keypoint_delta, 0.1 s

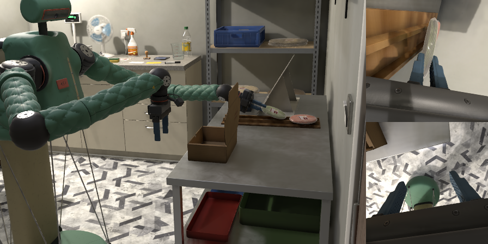R -100 523 1573, 0 100 0, -29 0 -96, 80. L 382 589 2131, 89 34 -29, 33 -94 -11, 12. Base. Camera 666, -1 29 96, 100 4 0

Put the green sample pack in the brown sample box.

R500500500 L487458504496512500504490498
